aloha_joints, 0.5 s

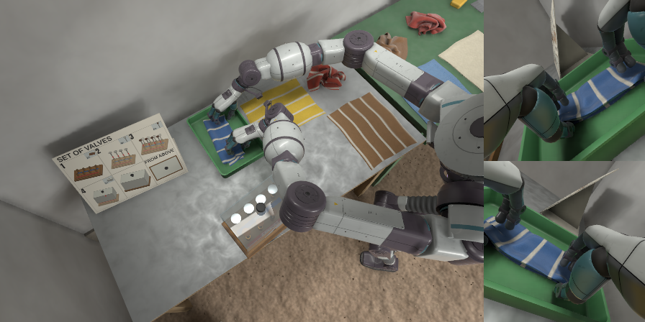R joints 119 40 -88 70 102 -40 -21, 981 -180 34, 14 15 -98, 72 67 20, 38, tips 21 29 153, 30 87 155, 6 87 155. L joints 135 8 -115 86 50 -94 120, 878 -52 35, 28 20 -94, -76 -56 -34, 37, tips 21 -29 153, 30 -87 155, 6 -87 154. Torso joints 292. Base. Camera 611 533 1268, 17 -39 -91, -96 -27 -6
[2.359, 0.135, -1.998, 1.507, 0.872, -1.633, 2.088, 0.31, 0.021, -0.029, 0.153, 0.030, -0.087, 0.155, 0.006, -0.087, 0.154, 2.077, 0.703, -1.528, 1.223, 1.786, -0.699, -0.364, 0.32, 0.021, 0.029, 0.153, 0.030, 0.087, 0.155, 0.006, 0.087, 0.155, 0.292, 0.000, 0.000, 0.000]

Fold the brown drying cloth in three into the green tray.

[2.385, 0.137, -1.979, 1.531, 0.890, -1.660, 2.083, 0.32, 0.021, -0.029, 0.153, 0.030, -0.086, 0.155, 0.006, -0.087, 0.154, 2.120, 0.726, -1.557, 1.254, 1.804, -0.705, -0.348, 0.31, 0.021, 0.029, 0.153, 0.030, 0.087, 0.155, 0.006, 0.088, 0.154, 0.289, 0.000, 0.000, 0.000]
